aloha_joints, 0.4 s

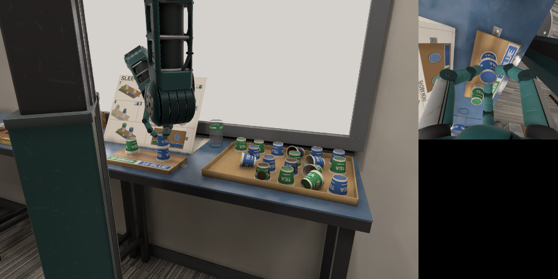R joints -98 -3 118 -35 -93 -126, 100 308 106, 0 0 -100, -82 -58 0, 30, tips 0 -24 152, 20 12 152, -20 11 152. Torso joints 745. Base. Camera -27 -532 356, 31 90 -31, 94 -33 -1
[-1.712, -0.053, 2.062, -0.611, -1.627, -2.203, 0.20, 0.000, -0.024, 0.152, 0.020, 0.012, 0.152, -0.020, 0.011, 0.152, 0.745, 0.000, 0.000, 0.000]

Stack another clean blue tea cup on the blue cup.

[-1.713, -0.074, 1.947, -0.611, -1.516, -2.123, 0.10, 0.000, -0.020, 0.151, 0.016, 0.009, 0.150, -0.015, 0.009, 0.150, 0.745, 0.000, 0.000, 0.000]
